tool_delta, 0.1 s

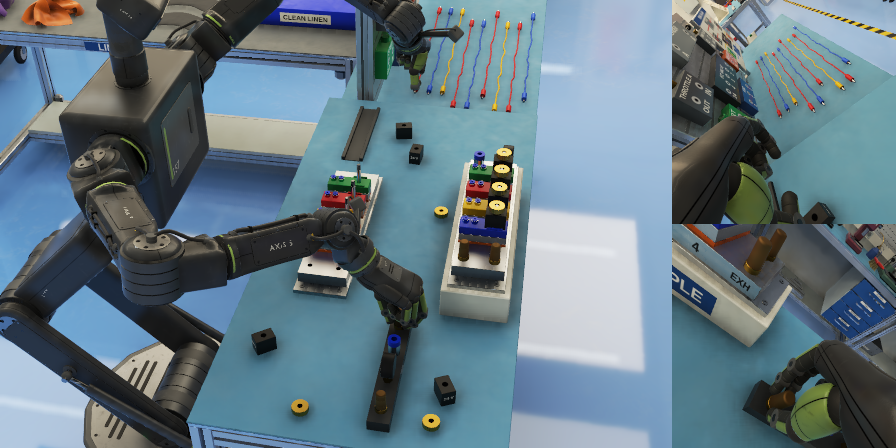R 74 1082 1113, 1 100 1, 98 0 -21, 12, tips 15 32 125, 24 58 126, 6 59 126, -10 40 66, -21 39 60. L 152 990 1763, 1 100 3, -24 3 -97, 24, tips 17 -20 106, 16 -74 107, 7 -44 74, -10 -40 66, -21 -39 60. Base. Camera 1122, -2 62 79, 100 3 0

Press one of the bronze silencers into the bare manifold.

R500500500500500500488t501516495i499496498m500491497r500500497l500500497 L500500500t500500500i500500500m500500499r500500500l500500499
